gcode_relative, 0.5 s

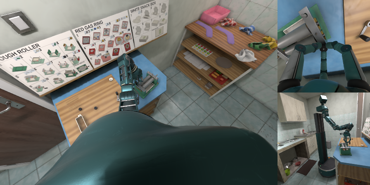R 538 -158 117, 0 0 -100, 49 87 0, 17, tips 0 -16 151, 14 8 151, -17 10 151. Base. Camera 89 -22 812, 45 -16 -88, -34 -94 0

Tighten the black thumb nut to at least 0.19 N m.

G91 G1 X0.0 Y0.0 Z0.0 A0.0 B0.0 C0.0 S19.4
M100 (thumb) 0.0 -20.5 11.1
M100 (index) 26.0 15.4 18.9
M100 (middle) -26.4 15.1 17.0
